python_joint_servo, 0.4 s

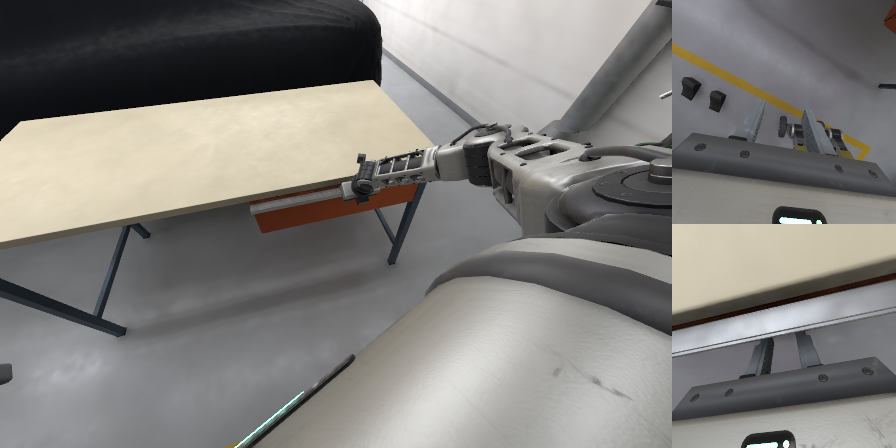R joints 54 51 -91 65 49 -34 60, 538 -428 120, 46 -16 -87, -34 -94 0, 30. L joints 113 79 -113 137 80 -78 55, 349 276 394, 26 -2 -97, -7 -100 0, 50. Torso joints 447. Base. Head -36 52. Camera 102 -44 704, 51 -36 -78, -58 -81 0
right.servo_j([0.950, 0.894, -1.597, 1.132, 0.863, -0.594, 1.042])
right.gripper.move(0.030)
left.servo_j([1.966, 1.378, -1.972, 2.391, 1.397, -1.354, 0.960])
left.gripper.move(0.050)
torso.move(0.447)
base.move(0.000, 0.000, 0.000)
head.move(-0.620, 0.900)

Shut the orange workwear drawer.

right.servo_j([0.956, 0.883, -1.593, 1.108, 0.868, -0.589, 1.028])
